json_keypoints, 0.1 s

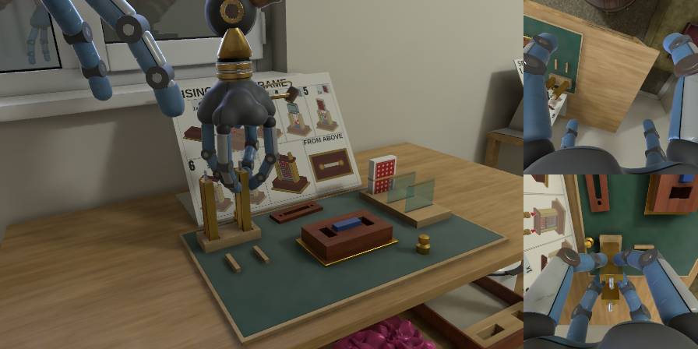R 577 -341 871, 0 1 -100, -31 95 1, 22, tips 0 -21 178, 20 -2 178, -1 20 178, -20 2 178. L 501 -3 1067, -2 -9 -100, -56 82 -7, 195, tips 0 110 179, 110 0 179, 0 -110 179, -110 0 179. Base. Camera 141 157 1127, 58 -74 -35, -80 -60 -5
{"right": {"points": [576.7, -342.1, 991.2, 583.6, -361.2, 871.1, 570.9, -321.4, 871.3], "thumb": [0.0, -21.2, 177.7], "index": [20.1, -1.9, 177.8], "middle": [-1.4, 20.2, 177.7], "ring": [-19.9, 2.3, 177.9]}, "left": {"points": [503.4, 8.7, 1186.0, 440.2, 86.1, 1059.5, 561.5, -91.3, 1073.6], "thumb": [0.0, 109.8, 178.8], "index": [109.8, 0.0, 178.8], "middle": [0.0, -109.8, 178.8], "ring": [-109.8, 0.0, 178.8]}, "base": [0.0, 0.0, 0.000]}

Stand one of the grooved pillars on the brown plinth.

{"right": {"points": [574.0, -343.4, 1012.9, 577.8, -355.6, 892.9, 571.0, -329.4, 893.0], "thumb": [0.0, -15.3, 175.0], "index": [10.6, 1.5, 173.2], "middle": [1.6, 12.2, 172.8], "ring": [-9.9, -2.0, 172.8]}, "left": {"points": [503.2, 8.5, 1186.1, 440.0, 86.1, 1059.6, 561.3, -91.4, 1073.6]}}
